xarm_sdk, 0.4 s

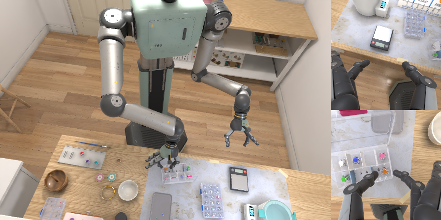R 532 -79 65, 34 -16 -93, -23 -97 8, 34, tips 0 -27 145, 23 102 130, 0 25 147, -23 102 130. L 521 301 148, 59 -11 -80, -17 -98 0, 75, tips 0 48 145, 23 -102 130, 0 -45 146, -23 -102 130. Base. Camera 910 -250 1159, -54 19 -82, 23 97 7
right.set_servo_cartesian([532.2, -79.4, 65.3, 174.8, -21.7, -11.4])
right.set_gripper_position(226)
right.move_thumb(0.0, -26.6, 144.8)
right.move_index(23.0, 101.6, 129.9)
right.move_middle(0.0, 24.6, 146.6)
right.move_ring(-23.0, 101.7, 129.7)
left.set_servo_cartesian([521.2, 300.7, 147.7, 179.7, -36.8, -9.8])
left.set_gripper_position(507)
left.move_thumb(0.0, 47.6, 144.9)
left.move_index(23.0, -101.6, 130.1)
left.move_middle(0.0, -45.4, 146.5)
left.move_ring(-23.0, -101.6, 130.1)
base.move(0.0, 0.0, 0.0)

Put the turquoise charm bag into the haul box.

right.set_servo_cartesian([505.4, -161.7, 81.9, 174.3, -21.4, -19.9])
right.set_gripper_position(218)
right.move_thumb(0.0, -25.9, 144.8)
right.move_index(23.0, 102.3, 129.3)
right.move_middle(0.0, 23.9, 146.6)
right.move_ring(-23.0, 102.0, 129.3)
left.set_servo_cartesian([521.0, 299.9, 148.1, 179.8, -36.8, -9.8])
left.set_gripper_position(506)
left.move_thumb(0.0, 47.0, 144.9)
left.move_index(23.0, -103.1, 128.7)
left.move_middle(0.0, -45.4, 146.4)
left.move_ring(-23.0, -103.1, 128.7)
base.move(-0.1, 0.0, 0.0)
